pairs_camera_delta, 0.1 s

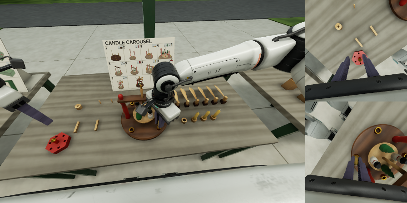R 31 99 462, 0 62 78, -58 -64 51, 12. L -429 67 397, 0 62 78, 91 32 -25, 46. Base. Head -6 52. Camera 501, 0 -62 -78

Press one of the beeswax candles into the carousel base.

R: position x=+0 y=+3 z=+4 grip=-12 | base forward=+0 left=+0 turn_left=+0.0
